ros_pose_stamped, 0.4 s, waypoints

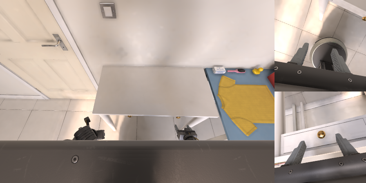R 333 -326 735, 74 -2 -68, 4 100 0, 78. L 252 239 862, 20 5 -98, 13 -99 -3, 59. Base. Head 0 60. Camera 117 0 1624, 50 0 -87, 0 -100 0
right_pose: {position: {x: 0.3328, y: -0.3264, z: 0.7354}, orientation: {x: 0.017, y: 0.915, z: -0.005, w: 0.402}}
right_gripper: {position: 0.0777}
left_pose: {position: {x: 0.2522, y: 0.2389, z: 0.8621}, orientation: {x: -0.992, y: -0.063, z: -0.104, w: 0.020}}
left_gripper: {position: 0.0592}
base: {forward: 0.0000, left: 0.0000, turn_left: 0.000}
head: {pan: 0.000, tilt: 1.046}

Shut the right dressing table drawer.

right_pose: {position: {x: 0.2885, y: -0.3233, z: 0.7806}, orientation: {x: 0.019, y: 0.951, z: -0.002, w: 0.309}}
right_gripper: {position: 0.0877}
left_pose: {position: {x: 0.2522, y: 0.2389, z: 0.8622}, orientation: {x: -0.992, y: -0.063, z: -0.104, w: 0.020}}
